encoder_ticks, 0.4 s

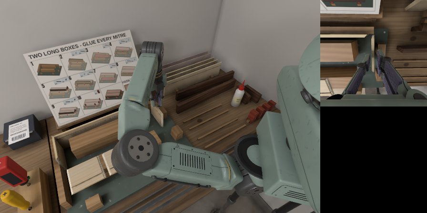R joints -25 114 73 105 61 97 -40, 590 -247 137, -1 -2 -100, -71 -71 3, 18. Torso joints 599. Base. Camera 414 300 693, 19 -67 -71, -96 -27 -1
1758,3348,2882,3244,2743,3154,1589,18,599,0,0,2048

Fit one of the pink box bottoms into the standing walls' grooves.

1891,3353,2870,3133,2746,3180,1740,18,599,0,0,2048
